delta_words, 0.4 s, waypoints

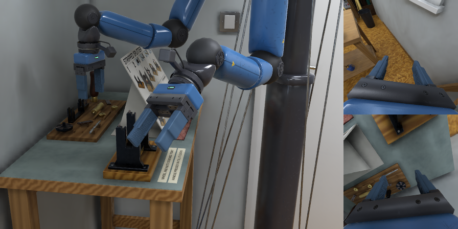R -243 336 1199, 0 100 0, -42 0 -91, 75. L -38 283 686, -49 57 -66, -71 18 68, 66. Base. Camera 514, 0 32 95, 100 -1 0

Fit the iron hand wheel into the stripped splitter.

R left 45 down 1 away 47 ccw 26 tipleft 2 L right 0 B500500500
